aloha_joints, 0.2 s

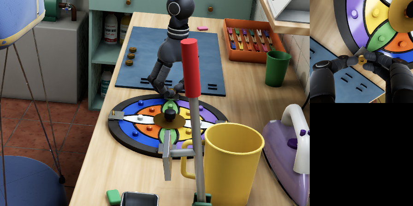R joints 115 40 -125 112 -66 10 -67, 711 -243 864, -1 0 -100, -69 -72 0, 11, tips 0 -19 158, 15 15 159, -15 14 159. Torso joints 614. Base. Camera 869 -1579 1522, -14 88 -46, 98 19 7
[2.000, 0.698, -2.178, 1.961, -1.156, 0.182, -1.172, 0.07, 0.000, -0.019, 0.158, 0.015, 0.015, 0.159, -0.015, 0.014, 0.159, 0.614, 0.000, 0.000, 0.000]

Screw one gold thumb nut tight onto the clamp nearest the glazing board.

[1.981, 0.706, -2.145, 1.957, -1.188, 0.177, -0.751, 0.00, 0.000, -0.012, 0.154, 0.015, 0.011, 0.157, -0.015, 0.009, 0.157, 0.612, 0.000, 0.000, 0.000]
